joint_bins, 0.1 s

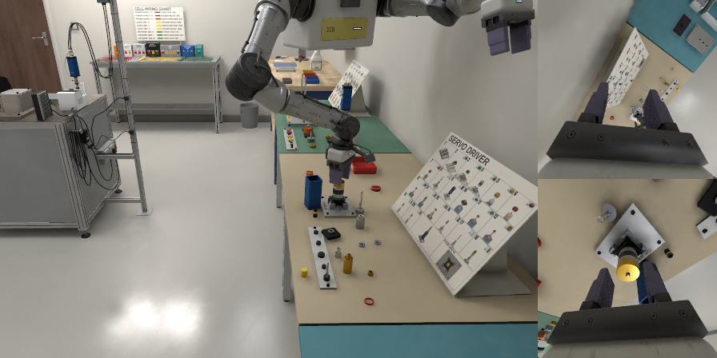R joints 51 45 -100 109 48 -66 52, 352 -203 113, 0 0 -100, 40 -92 0, 47. L joints 86 -13 -54 35 44 -90 32, 712 -76 538, 36 -3 -93, -13 -99 -2, 55. Torso joints 586. Base. Camera 1199 -976 633, -78 47 -42, 51 86 0

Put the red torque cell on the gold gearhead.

129 125 130 134 128 120 134 136 128 128 128 128 128 128 128 149 128 128 128 128
